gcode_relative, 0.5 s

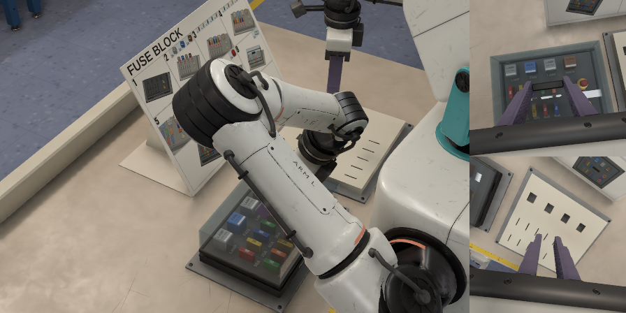R 442 -294 126, 0 0 -100, 49 -87 0, 25. L 381 1 86, 43 6 -90, 13 -99 0, 59. Base. Camera -100 726 953, 46 -59 -66, -79 -62 0

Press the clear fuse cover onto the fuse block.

T2 G91 G1 X2.2 Y-0.2 Z-15.1 A0.0 B0.0 C0.0 S49.4
